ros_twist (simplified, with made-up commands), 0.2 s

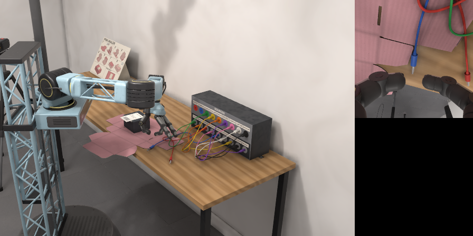R 500 98 76, -8 -28 -96, 87 -49 7, 24, tips 0 -25 158, 30 125 157, 0 23 160, -30 125 157. Base. Camera 611 -1929 1112, 1 91 -42, 100 -1 0

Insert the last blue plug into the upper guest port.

twist: {linear: {x: 0.005, y: -0.008, z: -0.039}, angular: {x: 0.00, y: 0.00, z: -0.07}}
gripper: {position: 0.022}
thumb: {thumb_x: 0.000, thumb_y: 0.007, thumb_z: -0.001}
index: {index_x: 0.000, index_y: 0.000, index_z: 0.000}
middle: {middle_x: 0.000, middle_y: -0.006, middle_z: 0.000}
ring: {ring_x: 0.000, ring_y: 0.000, ring_z: 0.000}
cmd_vel: {linear: {x: 0.000, y: 0.000}, angular: {z: 0.00}}
